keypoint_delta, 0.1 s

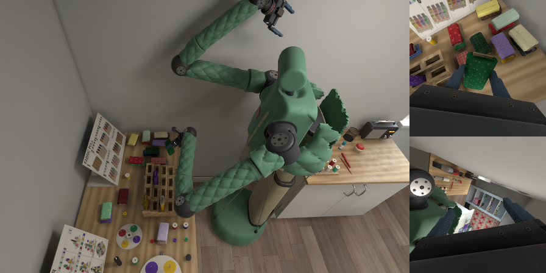R 462 497 1209, 84 52 16, 35 -74 58, 110. L -104 1309 1016, -62 78 8, 49 31 82, 55. Base. Camera 1462, 8 76 65, 99 -10 0

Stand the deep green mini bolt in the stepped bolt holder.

R500500499500500500500500500 L499513456437449497478465497 B500500500
